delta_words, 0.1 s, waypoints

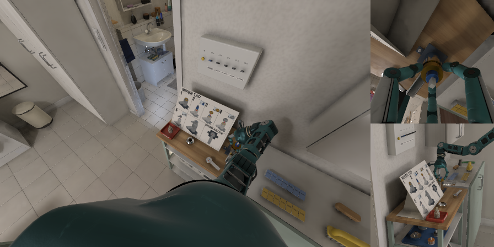R 321 727 379, 0 100 0, 87 0 -50, 48, tips 0 -31 153, 28 16 152, -28 16 152. Base. Camera 1712, 0 80 60, 100 0 0

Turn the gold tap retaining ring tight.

R right 0 tipaway 0 close 17t500505498i495497498m505497498 B500500500
